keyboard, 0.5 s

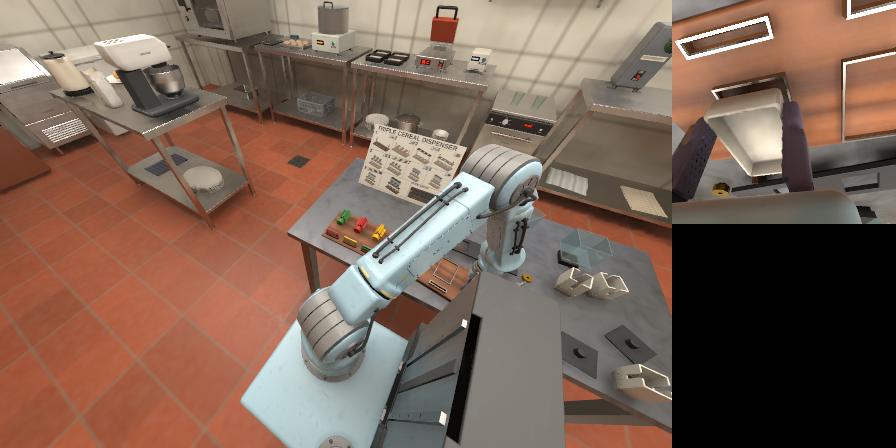R 459 719 340, -1 100 -1, -77 0 63, 55. Base. Camera 778, 0 76 65, 100 0 0

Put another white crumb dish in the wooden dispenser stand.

> d2 f16 w1 x10
